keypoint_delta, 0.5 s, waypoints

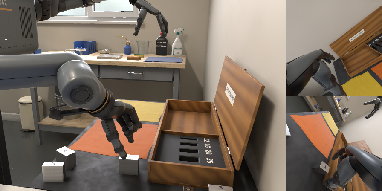R -33 290 569, 41 91 -5, 28 -7 96, 42, tips 17 4 123, 27 83 125, 6 43 75, -13 40 67. L 30 31 1050, 0 100 0, -99 0 11, 96, tips 17 13 122, 29 -106 123, 6 -107 125, -18 -107 121. Base. Camera 368, 0 27 96, 100 -1 0

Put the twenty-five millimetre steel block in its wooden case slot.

R499501499508498522496501481t500513500i499488499m500500499r500500499 L500500500 B500500500
